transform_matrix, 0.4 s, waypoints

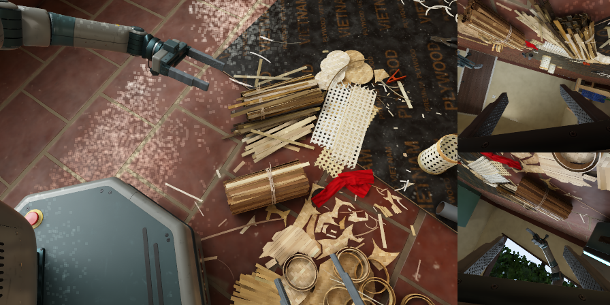R 527 -42 214, -14 97 -18, -93 -19 -31, 128. L 415 527 232, 80 -58 -16, 49 78 -40, 111. Camera 409 -15 941, 0 38 -92, 98 -20 -8
right matrix: 0.340 -0.930 -0.141 0.527 -0.121 -0.191 0.974 -0.042 -0.933 -0.315 -0.177 0.214; gripper: 0.128
left matrix: -0.357 0.487 0.797 0.415 -0.243 0.776 -0.583 0.527 -0.902 -0.402 -0.159 0.232; gripper: 0.111

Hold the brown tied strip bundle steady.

right matrix: 0.537 -0.825 -0.175 0.520 -0.234 -0.345 0.909 0.003 -0.810 -0.447 -0.378 0.212
left matrix: -0.590 0.117 0.799 0.468 -0.564 0.648 -0.511 0.489 -0.578 -0.753 -0.316 0.236; gripper: 0.100
